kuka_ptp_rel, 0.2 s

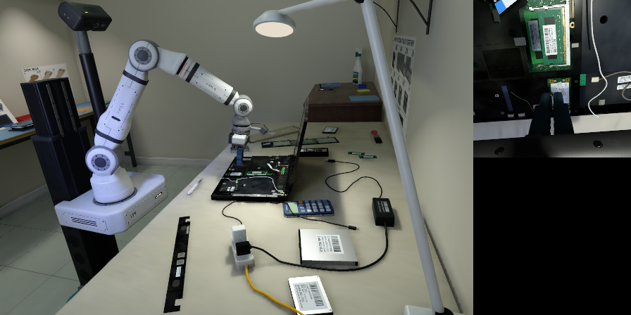R joints -27 27 103 3 59 15, 494 235 60, -14 -2 -99, 18 -98 0, 4. Torso joints 325. Base. Camera 962 -798 505, -39 85 -35, 92 39 -9

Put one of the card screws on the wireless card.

PTP_REL {A1 -0.09, A2 1.13, A3 0.84, A4 0.08, A5 -1.97, A6 -0.04}
GRIP(6.6)
